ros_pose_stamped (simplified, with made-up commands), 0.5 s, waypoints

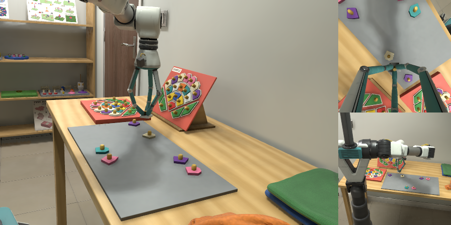R 490 -341 865, 0 0 -100, -15 99 0, 8, tips 0 -11 199, 8 5 199, -10 6 199. Base. Camera -68 -1098 1125, 63 73 -26, 76 -64 6
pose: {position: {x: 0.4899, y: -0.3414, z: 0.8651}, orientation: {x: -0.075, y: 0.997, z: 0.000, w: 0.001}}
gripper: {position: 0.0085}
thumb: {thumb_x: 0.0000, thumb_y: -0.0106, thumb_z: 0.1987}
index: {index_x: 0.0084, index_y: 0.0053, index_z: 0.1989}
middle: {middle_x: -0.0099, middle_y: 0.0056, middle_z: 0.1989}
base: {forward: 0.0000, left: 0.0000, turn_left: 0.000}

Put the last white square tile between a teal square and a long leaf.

pose: {position: {x: 0.5222, y: -0.1778, z: 0.8645}, orientation: {x: -0.383, y: 0.924, z: 0.003, w: 0.001}}
gripper: {position: 0.0000}
thumb: {thumb_x: 0.0000, thumb_y: -0.0044, thumb_z: 0.1963}
index: {index_x: 0.0013, index_y: 0.0013, index_z: 0.1965}
middle: {middle_x: -0.0008, middle_y: -0.0010, middle_z: 0.1950}
base: {forward: 0.0001, left: 0.0001, turn_left: 0.000}
